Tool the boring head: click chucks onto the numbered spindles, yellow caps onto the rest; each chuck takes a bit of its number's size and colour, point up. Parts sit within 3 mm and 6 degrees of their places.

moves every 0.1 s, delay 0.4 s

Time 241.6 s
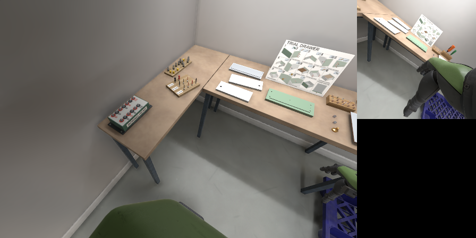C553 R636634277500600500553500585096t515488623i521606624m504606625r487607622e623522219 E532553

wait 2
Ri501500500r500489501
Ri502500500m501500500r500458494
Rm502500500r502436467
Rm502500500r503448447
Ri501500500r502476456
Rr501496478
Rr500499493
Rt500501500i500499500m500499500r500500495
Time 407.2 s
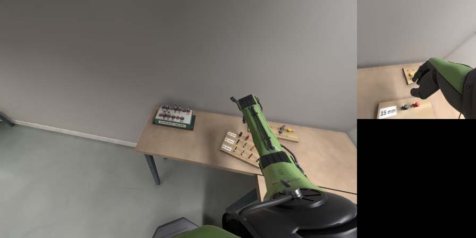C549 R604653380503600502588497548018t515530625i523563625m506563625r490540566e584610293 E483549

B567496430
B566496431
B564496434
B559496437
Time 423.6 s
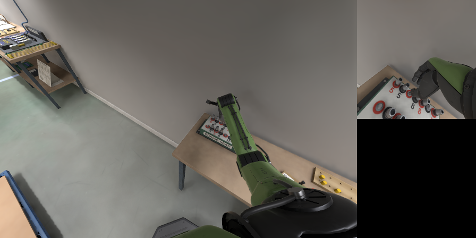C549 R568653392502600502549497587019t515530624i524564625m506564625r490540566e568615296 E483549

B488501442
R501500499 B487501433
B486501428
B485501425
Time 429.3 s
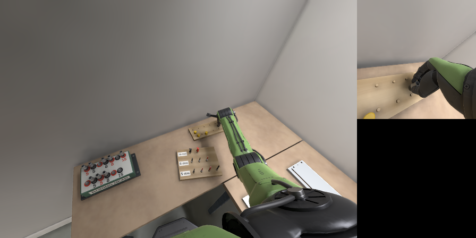C549 R571672393501600502544497590006t515537624i524558625m506558625r490541561e565617295 E483549

R471468488500495500500
R460481484500490500500
R454491481499487500500r500501498
R452497480499485500500
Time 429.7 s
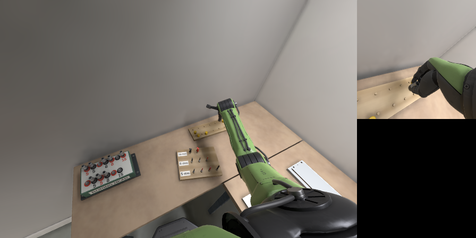C549 R567656391502600503547497588006t515537624i524558625m506558625r490541559e567617295 E483549

R451501480500483500500
R451501480500483500500
R451500480500483501500
R450500480500482500500
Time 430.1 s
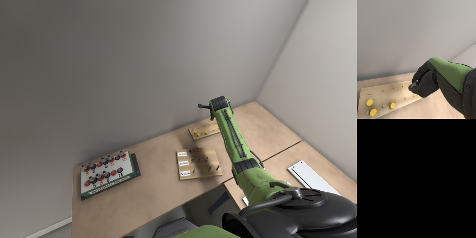C549 R547650382501600503527497596006t515537624i524558625m506558625r490542556e562622290 E483549

R450501480499482500500
R451500480499482500500
R452500480500483501500
R455500481500484501500
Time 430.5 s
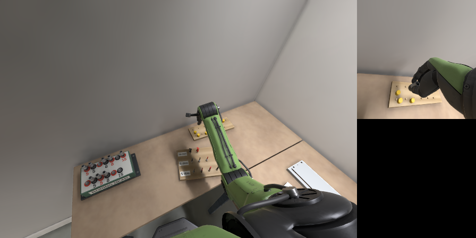C549 R529650375501600503504497600006t515537624i524558625m506558625r490542556e551627283 E483549

R465500485500487500500
R477500490500491500500
R488500495
R496500499
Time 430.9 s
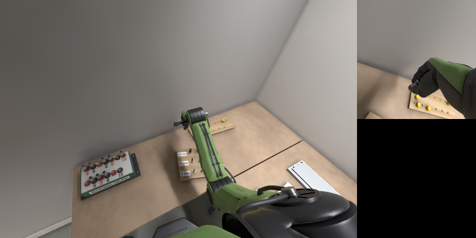C549 R509651366499600503479497598006t515537624i524558625m506558625r490542556e538630278 E483549

hold
hold
R499500500500500500500 B500500501
B498500507
